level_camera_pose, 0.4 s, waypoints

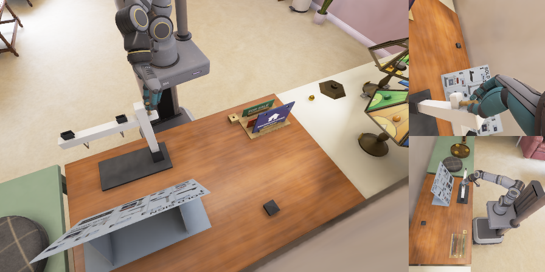R -156 468 419, -31 92 -22, 66 5 -75, 5, tips 12 30 104, 18 48 105, 4 48 105. Base. Camera 1515, 2 84 55, 100 -2 0
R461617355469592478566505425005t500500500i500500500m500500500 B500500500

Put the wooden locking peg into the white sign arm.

R461618355468592478566505425000t501511497i499494498m500495498 B500499500
